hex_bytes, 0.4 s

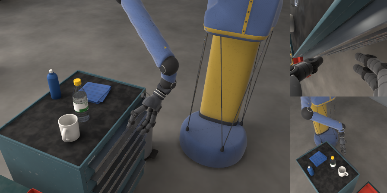R -27 857 946, -56 70 -44, 55 71 44, 74, tips 0 -49 177, 15 47 178, -15 47 178. Camera 922, 1 58 81, 100 -2 0

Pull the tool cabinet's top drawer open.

9557B48CA8007FF7FF9D880084E8008007B58018007B5800
